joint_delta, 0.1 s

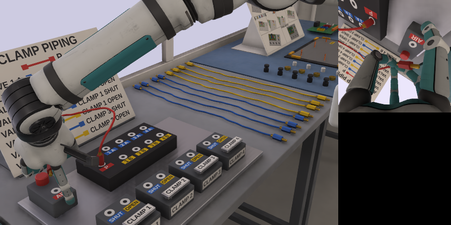R joints -53 72 49 -43 64 19, 621 484 111, 51 -35 -79, 57 82 0, 0, tips 0 -6 133, 88 -29 145, 5 7 133, -6 7 134, -88 -29 145. Torso joints 802. Base. Camera -2 843 558, 57 -69 -45, -77 -64 -1

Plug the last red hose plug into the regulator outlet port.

R500500501500500500500t500506495i501501500m496495495r506494494l500500500 B500500500
